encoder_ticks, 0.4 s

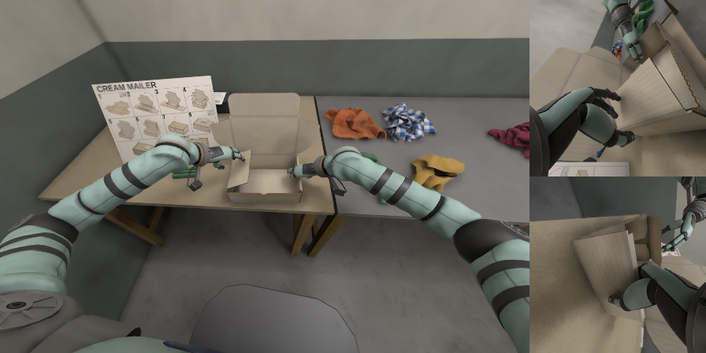R joints 59 39 -56 90 81 -49 -42, 561 -28 40, 52 7 -85, -13 99 0, 3, tips 13 39 103, 17 55 104, 4 56 103. L joints 32 59 -25 120 66 -63 14, 516 212 112, 36 6 -93, -62 76 -19, 47, tips 13 -15 105, 27 -88 104, 3 -63 106. Torso joints 217. Base. Head 10 44. Camera 154 15 552, 59 12 -80, 17 -98 -3
2719,2488,1406,3075,2971,1489,1576,3,13,39,103,17,55,104,4,56,103,2412,2721,1763,3411,2803,1330,2207,47,13,-15,105,27,-88,104,3,-63,106,217,0,0,2048,2162,2548

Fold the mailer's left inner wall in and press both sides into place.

2719,2487,1406,3075,2971,1489,1575,0,17,65,87,17,39,98,4,50,101,2452,2705,1713,3353,2871,1342,2111,38,13,-15,105,20,-67,105,3,-63,105,218,0,0,2048,2161,2548
